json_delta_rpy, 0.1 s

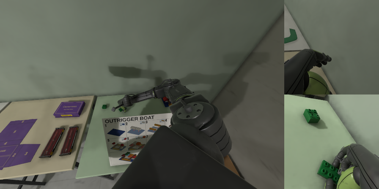R 520 -335 -4, 0 -1 -100, 97 -23 0, 15, tips 17 25 106, 17 67 107, 6 43 71, -10 40 63, -21 39 56. L 575 163 556, 41 -84 -37, -89 -45 4, 96, tips 15 12 123, 21 -106 124, 4 -106 125, -13 -107 122, -28 -104 102. Base. Head -50 46. Camera 75 -62 689, 45 -53 -72, -76 -64 0

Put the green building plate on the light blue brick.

{"right": {"position": {"x": -0.1, "y": 0.3, "z": 3.1}, "grip": 0.01, "middle": {"middle_x": 0.0, "middle_y": 0.0, "middle_z": -1.4}}}
